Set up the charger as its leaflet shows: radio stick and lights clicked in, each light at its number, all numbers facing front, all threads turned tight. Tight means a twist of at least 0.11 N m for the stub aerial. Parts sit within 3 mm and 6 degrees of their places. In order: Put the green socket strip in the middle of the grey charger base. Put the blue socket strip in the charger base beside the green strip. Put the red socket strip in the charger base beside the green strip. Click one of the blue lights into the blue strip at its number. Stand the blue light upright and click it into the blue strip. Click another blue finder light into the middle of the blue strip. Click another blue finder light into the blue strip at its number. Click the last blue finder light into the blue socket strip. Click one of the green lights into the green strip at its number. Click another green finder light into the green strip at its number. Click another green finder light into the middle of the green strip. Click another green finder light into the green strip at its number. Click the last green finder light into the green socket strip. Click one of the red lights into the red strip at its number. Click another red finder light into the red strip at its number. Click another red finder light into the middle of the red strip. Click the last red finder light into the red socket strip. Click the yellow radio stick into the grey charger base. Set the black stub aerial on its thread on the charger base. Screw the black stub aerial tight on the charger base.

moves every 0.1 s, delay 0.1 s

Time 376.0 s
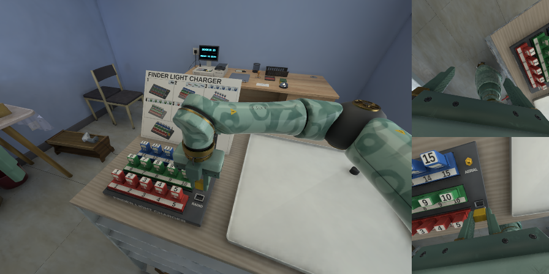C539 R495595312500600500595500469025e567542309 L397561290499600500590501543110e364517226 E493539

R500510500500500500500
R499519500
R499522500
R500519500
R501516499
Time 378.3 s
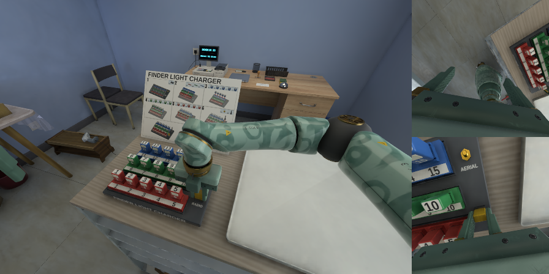C539 R494607312500600500595500469025e567549309 L397561290499600500590501543110e364517226 E493539

hold
hold
R500496500
R500478499
R502458499500501500500
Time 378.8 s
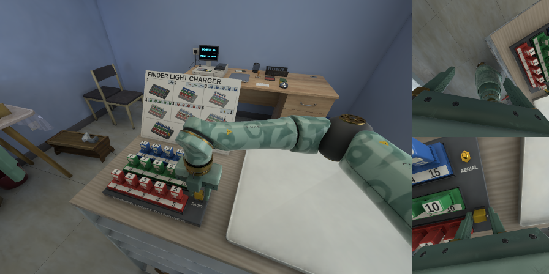C539 R494606312500600500595500469035e567549309 L397561290499600500590501543110e364517226 E493539

R513449502500507500500
R527451504500513500500
R544468508500520500500
R558487511499524499500
R565499512499527499500
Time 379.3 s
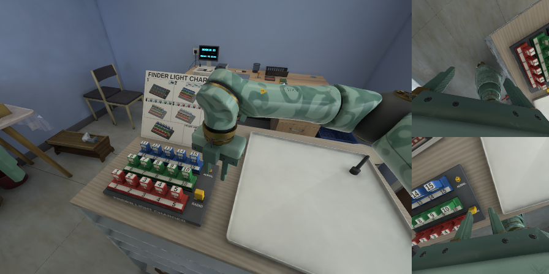C539 R509584315499600501585501448035e578536307 L397561290499600500590501543110e364517226 E493539

R566502512500529500500
R565503512500530500500
R565504513499531499500
R566504513499533499500
R566504513500533499500
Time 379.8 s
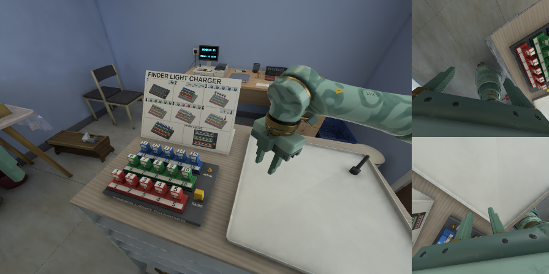C539 R544585322499600500545500411035e607539293 L397560290499600500590501543110e364517226 E493539

R566504512500533499500
R566503512500533500500
R567503513500533500500
R566504513499533499500
R566504513499532499500
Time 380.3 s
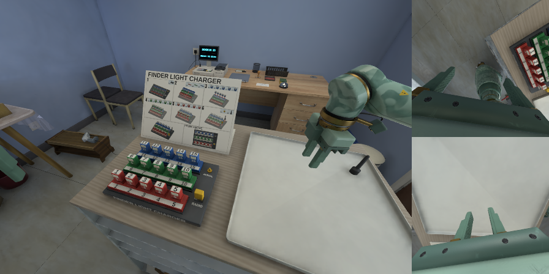C539 R579587329499600500485500401035e624541274 L397560290499600500590501543110e364517226 E493539

R566503513500531499500
R566503513500530499500
R566504513500529499500
R566504513500527499500
R564503512501525499500
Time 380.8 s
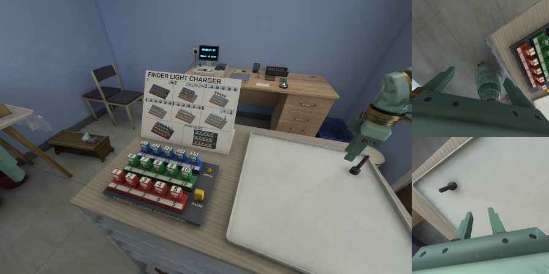C539 R614589335499600499435499424035e629542265 L397560290499600500590501543110e364517226 E493539

R555503510501520499500
R541503507500513499500
R523502504500507499500
R508500501
hold
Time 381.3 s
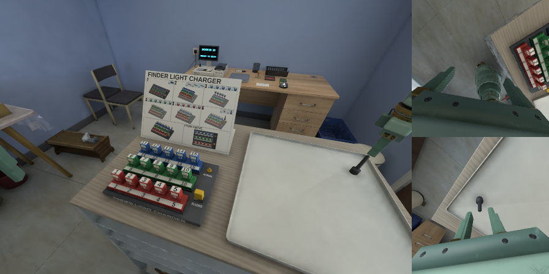C539 R635590339499600500417499444035e628542267 L397560290499600500590501543110e364517226 E493539

hold
R500510501500498499500
R499519502500496499500
R499526502500497500500
R500529501500498500500
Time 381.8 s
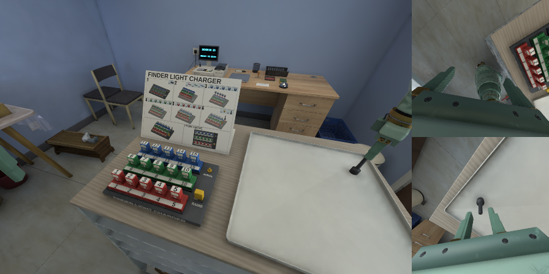C539 R635595340500600500419500441035e628543267 L397561290499600500590501543110e364517226 E493539

R500529500
R500526500
R500517500
R500508499501500500465
R500502499
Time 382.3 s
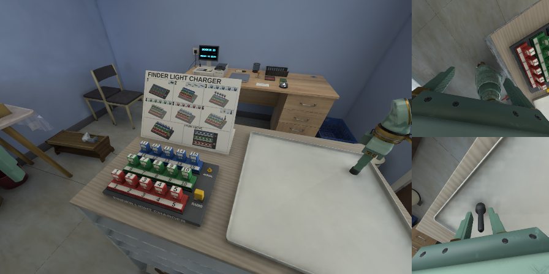C539 R635608340500600500420500440032e627548268 L397560290499600500590501543110e364517226 E493539

hold
hold
hold
hold
R493483500500497500500
R483470499500491500500
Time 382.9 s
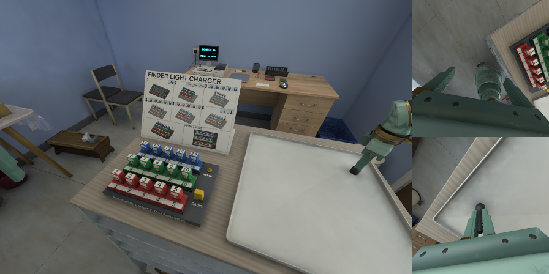C539 R635608340500600500420500440010e628548268 L397560290499600500590501543110e364517226 E493539

R471474498500475500500
R462486498499460500500
R459494499499454500500e498494504
R460497500500453500500
R462497499500453500500
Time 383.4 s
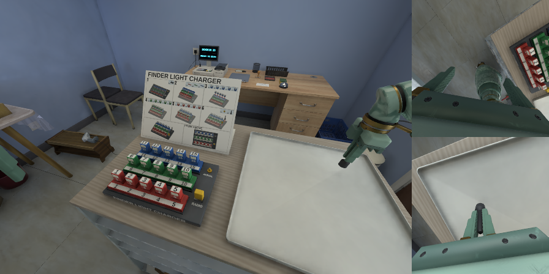C539 R617598340500600500470500404010e628544267 L397561290499600500590501543110e364517226 E493539

R463498498500453500500
R464498499500454500500
R465498499500453500500
R466498499500453500500
R466497499500453501500
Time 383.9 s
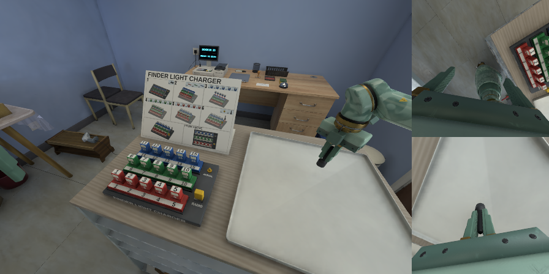C539 R597597340501600500556499417010e626543272 L397560290499600500590501543110e364517226 E493539

R468497499501453501500
R468498499501453500500
R468498499500453500500
R468497499500453500500
R468498499501453500500e489492513
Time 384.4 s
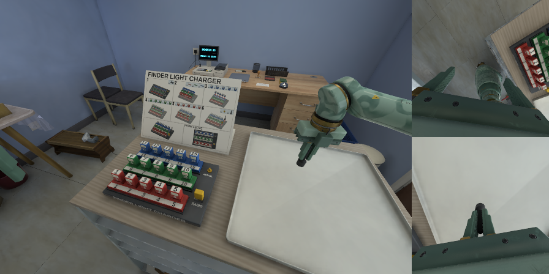C539 R579596340500600500600500492010e621542279 L397560290499600500590501543110e364517226 E493539

R468498499501453500500
R469497499500453500500
R469498499500453500500
R468498499500453501500
R468497499500452501500
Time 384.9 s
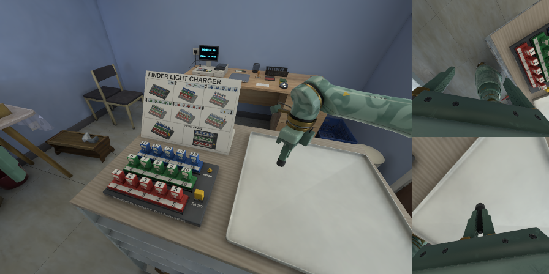C539 R562596340501600500568500573010e614538287 L397561290499600500590501543110e364517226 E493539

R469497499501453500500
R469498499501454500500
R468497499500453500500
R467498499500453500500
R466498499501453500500
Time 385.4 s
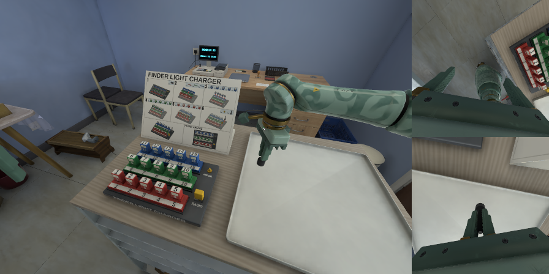C539 R545595339501600500485500599010e604535295 L397561290499600500590501543110e364517226 E493539

R466497499501453501500
R466497499500453501500
R465497499500453500500
R463497499501453500500
R462497499501452500500
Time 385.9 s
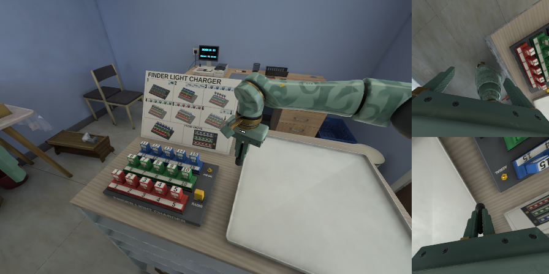C539 R525594339500600500414500551010e590531302 L397561290499600500590501543110e364517226 E493539

R461497499500453500500
R461497499500455500500
R465498499501464501500
R472498499501475501500
R484498499500487500500
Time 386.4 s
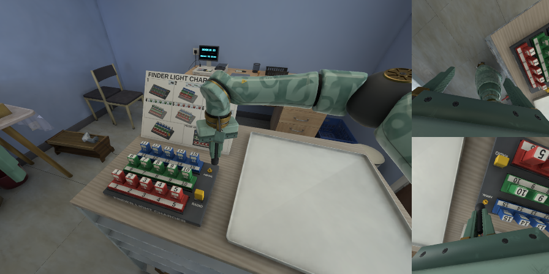C539 R505593339500600500403500475010e572528307 L397561290499600500590501543110e364517226 E493539

hold
hold
hold
hold
R500508500
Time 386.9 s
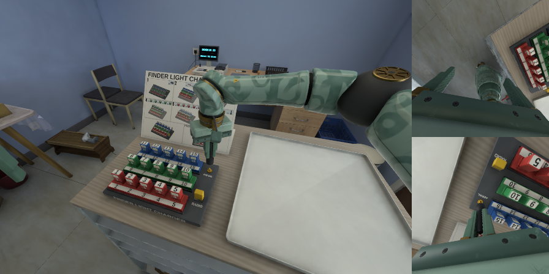C539 R503592339500600500405500468010e568527308 L397561290499600500590501543110e364517226 E493539

R501517500
R501519500
R500517500
R500515500
R500513500
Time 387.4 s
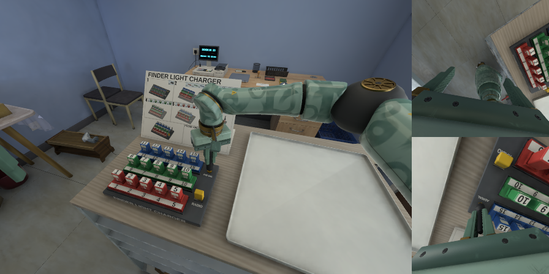C539 R503601339500600500405500468010e567532309 L397561290499600500590501543110e364517226 E493539

R500508499
R501505500
hold
hold
R500503500500525501500
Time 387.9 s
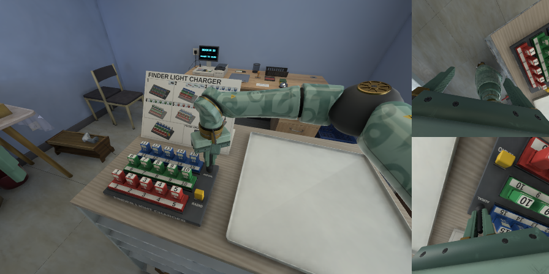C539 R503602340500600500405500468010e567533309 L397561290499600500590501543110e364517227 E493539

R500501499500549501500
R500501499500558501500
R500501499500559501500
R500501499499560501500e502512501
R500501499499560501500
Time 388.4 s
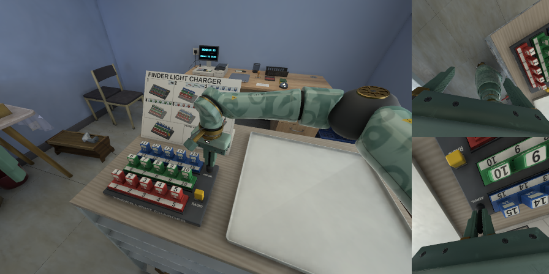C539 R503602339500600500417500556010e568535309 L397561290499600500590501543110e364517226 E493539

R500501499500560501500
R500501499499560501500
R500501499499559501500e502514500
R500501499500559501500
R500501500499560501500
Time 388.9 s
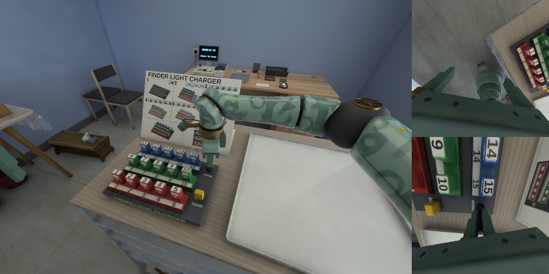C539 R503602339501600500513500599010e569541309 L397561290499600500590501543110e364517226 E493539

R500501500499560501500
R500501500500559500500
R501501500500559500500
R501501500500560501500e501517499
R501501500499560501500
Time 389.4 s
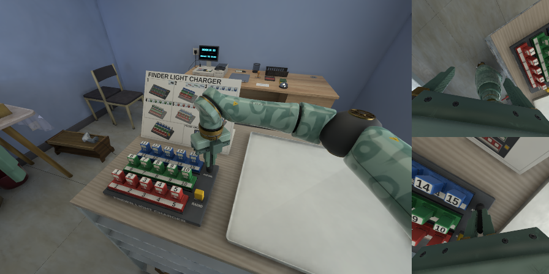C539 R503602339500600500595499532010e569546309 L397561290499600500590501543110e364517226 E493539

R501501500499561501500
R501501500500560500500
R501501500499559500500
R501501500499560501500
R501501500500559501500e500507499
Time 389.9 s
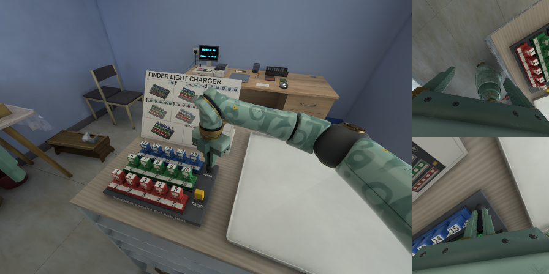C539 R503602339500600500570500428010e568553308 L397561290499600500590501543110e364517226 E493539

R501501499500559501500e501501500
R501501499499560501500e501501500
R501501500499560501500
R501501500500560501500
R501501500500556501500
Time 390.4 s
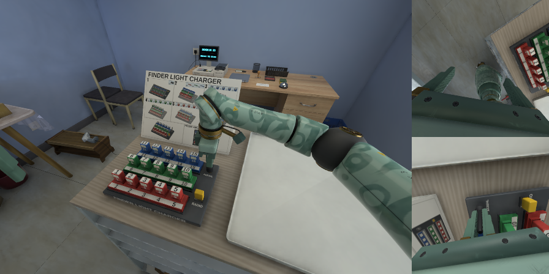C539 R503602339500600500467500406010e568556308 L397561290499600500590501543110e364517226 E493539

R501501499500535501500
hold
hold
R501501499500501500500
hold
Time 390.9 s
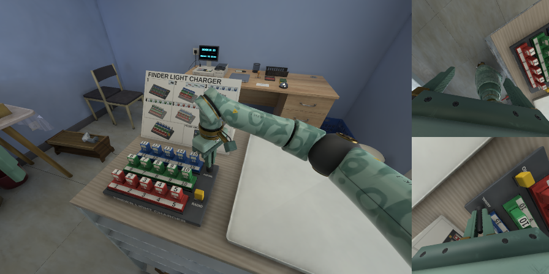C539 R503602339500600500431500427010e567559307 L397561290499600500590501543110e364517226 E493539

R501501499500500500512
hold
R501501500
hold
R500499500500496500500
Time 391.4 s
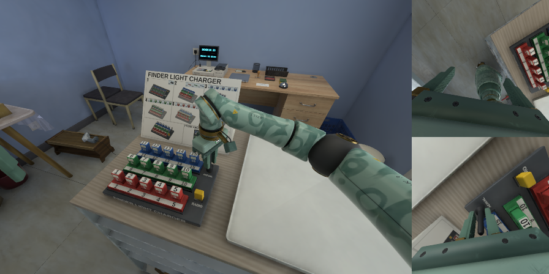C539 R503603339500600500431500428022e567559307 L397561290499600500590501543110e364517226 E493539

R500499499500476500500
R500499499500453500500
R500499500500443500500
R500499500500442500500
R500499499500442500500
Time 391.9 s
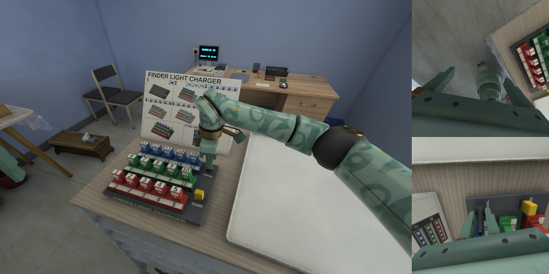C539 R503603339500600500494500400022e568555308 L397561290499600500590501543110e364517226 E493539

R500499499500442501500
R500499500500442501500
R501500500501441500500
R500499500501441500500
R500499499501441500500
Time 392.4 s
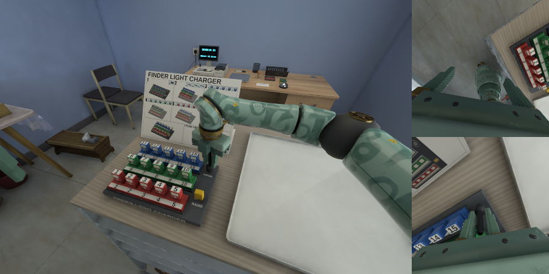C539 R503603339500600500587500451022e569547309 L397561290499600500590501543110e364517226 E493539

R500499499500441500500
R501499500500441500500e500493500
R500499500500442500500
R500500500501442501500
R500500499501442501500
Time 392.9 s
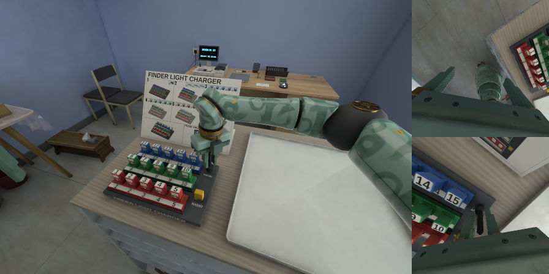C539 R503603339500600500583500556022e568542309 L397561290499600500590501543110e364517226 E493539

R500499499500441500500
R500499499500441500500
R500499500501441500500
R501500500501441500500
R500499500500442500500
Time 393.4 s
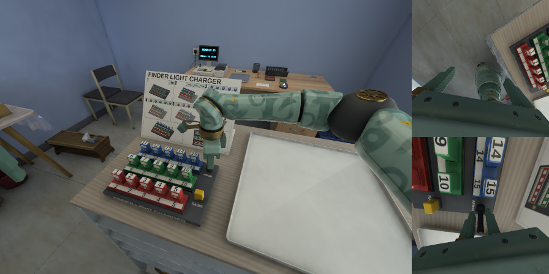C539 R503603339500600501486500599022e568537309 L397561290499600500590501543110e364517226 E493539

R500499499500442500500
R500499499500442500500
R500500499500441500500
R500499500501441500500
R500499500501442500500
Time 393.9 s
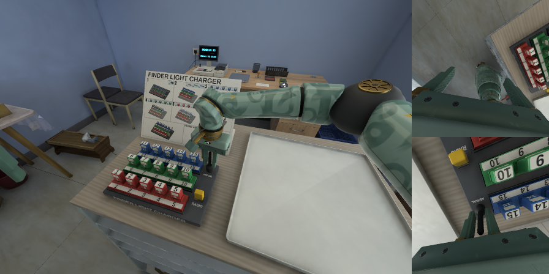C539 R503603339500600500405500531022e567532309 L397561290499600500590501543110e364517226 E493539

R500499500500445500478
R500499500500465500500
R500500499500488500500
hold
R500500500500504500500
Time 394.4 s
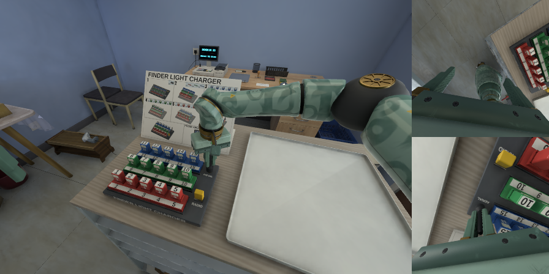C539 R503603339500600500405500468010e566530309 L397561290499600500590501543110e364517226 E493539

R500500500500525500500
R500500500500547501500
R500500500500557501500e504509501
R500500500499559500500
R500500500499558501500
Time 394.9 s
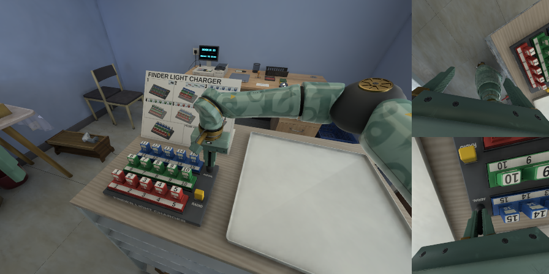C539 R503603339501600500407501537010e567532309 L397561290499600500590501543110e364517226 E493539

R500500499500559501500
R500500499500559501500
R500500499499559501500
R500500499499559501500
R500500499500559501500e504511500
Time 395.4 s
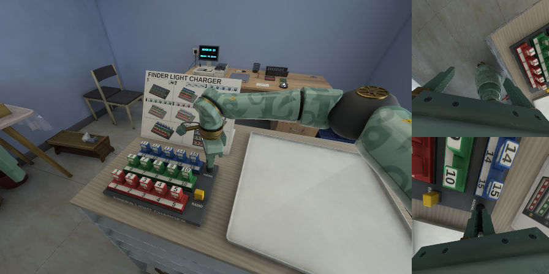C539 R503603339501600500492500600010e568535309 L397561290499600500590501543110e364517226 E493539

R500500499500559501500
R500500499499559501500
R500500499499559501500
R501500499500559501500
R501500499500558500500e502514500
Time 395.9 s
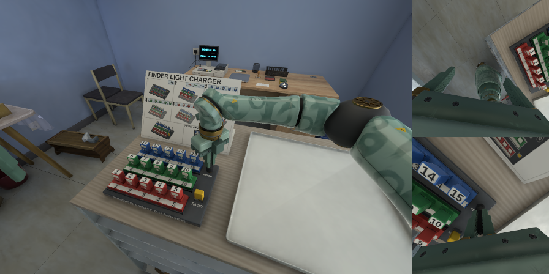C539 R503603339500600500586500551010e568540309 L397561290499600500590501543110e364517226 E493539

R501500499499558500500
R500500499499559501500
R500500499499559501500
R500500499499559501500
R500500499499558501500
